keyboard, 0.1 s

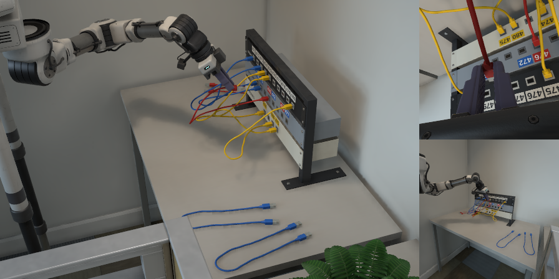R 26 844 1458, 57 82 -4, 5 1 100, 12. Base. Camera 1111, -2 58 81, 100 4 0

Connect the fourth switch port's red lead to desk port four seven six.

> d15 f1 w10 q3 x12
